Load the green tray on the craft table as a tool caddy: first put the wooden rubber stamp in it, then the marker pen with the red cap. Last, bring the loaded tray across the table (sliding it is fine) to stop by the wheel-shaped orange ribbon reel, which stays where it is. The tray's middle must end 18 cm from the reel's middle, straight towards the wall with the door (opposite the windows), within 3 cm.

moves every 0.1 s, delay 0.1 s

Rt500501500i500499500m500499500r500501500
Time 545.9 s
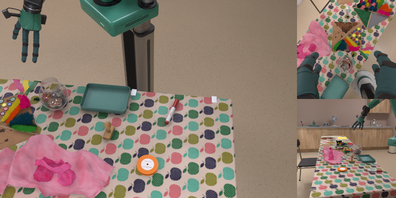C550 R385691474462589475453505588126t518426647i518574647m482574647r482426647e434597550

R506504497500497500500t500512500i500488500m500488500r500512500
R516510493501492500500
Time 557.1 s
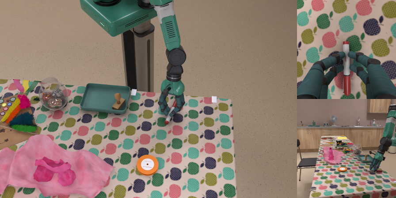C550 R520765457494592462409511539004t518491647i518511647m482515647r482485647e500643514

Rt500504500i500495500
Rt500501499i500498499m500498499r500502499
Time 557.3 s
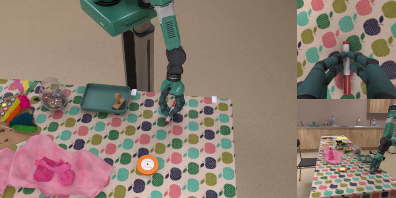C550 R520765457494592462409511539000t518494647i518508647m482515647r482485647e500644514

Rt500504498i500494497m500493498r500507498
Rt500503498i500496497m500495498r500505498
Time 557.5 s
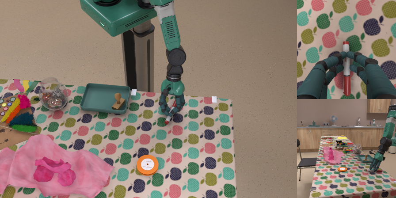C550 R520765457494592462409511539000t518494647i518507647m482515646r482485646e500644514

hold
R500499500
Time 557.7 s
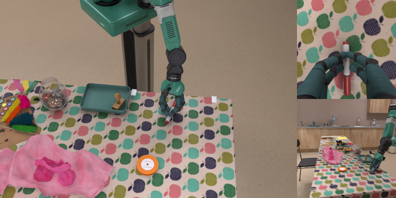C550 R520765457494592462409511539000t518494646i518507646m482514646r482486646e500644514

R500492500i500496499
R500484500
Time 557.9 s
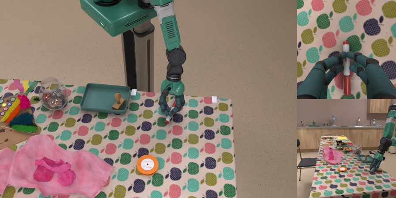C550 R520765456494592462409511539000t518495646i518507646m482514646r482486646e500644514

R500478500
R500478500
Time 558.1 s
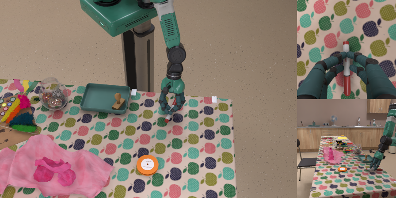C550 R520761457494592462409511539000t518494646i518507646m482514646r482486646e500641515

R500486500
R500494500
